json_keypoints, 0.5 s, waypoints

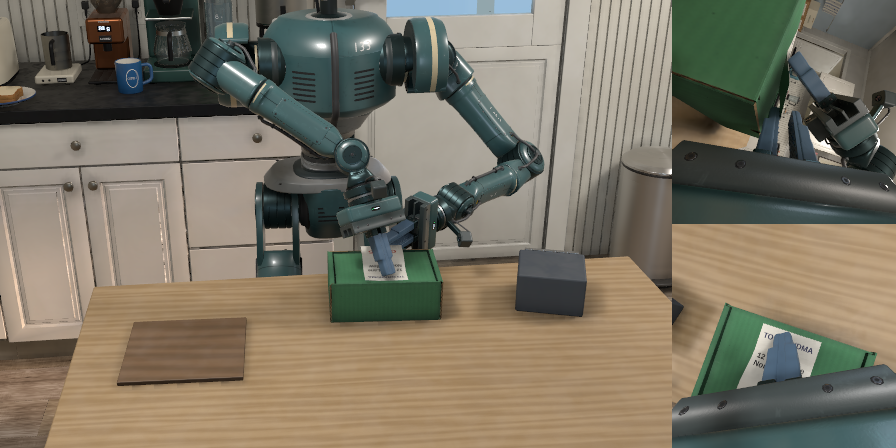R 576 46 953, 47 24 -85, 45 -89 0, 0. L 487 63 959, 65 -75 -10, 14 -1 99, 13. Base. Camera 1940 -184 1655, -91 9 -41, 11 99 -1
{"right": {"points": [519.1, 16.8, 1054.6, 571.6, 54.4, 952.9, 580.6, 36.6, 953.0]}, "left": {"points": [408.8, 152.9, 971.2, 489.2, 62.4, 975.3, 484.4, 62.7, 942.4]}, "base": [0.0, 0.0, 0.000]}

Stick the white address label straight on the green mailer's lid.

{"right": {"points": [520.0, 15.9, 1050.1, 571.9, 53.5, 948.2, 580.9, 35.7, 948.2]}, "left": {"points": [385.2, 183.0, 977.5, 466.4, 93.0, 983.6, 461.1, 93.4, 946.8]}, "base": [0.2, -0.3, 0.000]}
